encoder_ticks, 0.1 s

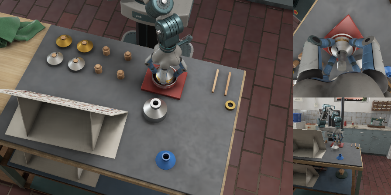R joints 64 -110 33 90 0 57 43, 435 160 86, -1 0 -100, 100 6 -1, 63, tips 0 -41 157, 40 0 157, 0 41 157, -41 0 157. Torso joints 561. Base. Camera 1201 278 1238, -48 -12 -87, -25 97 0
2779,800,2426,3067,2044,2702,2532,63,0,-41,157,40,0,157,0,41,157,-41,0,157,561,0,0,2048

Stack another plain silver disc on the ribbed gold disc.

2781,799,2432,3073,2044,2688,2532,48,0,-35,156,30,0,154,0,31,154,-31,0,154,562,0,0,2048
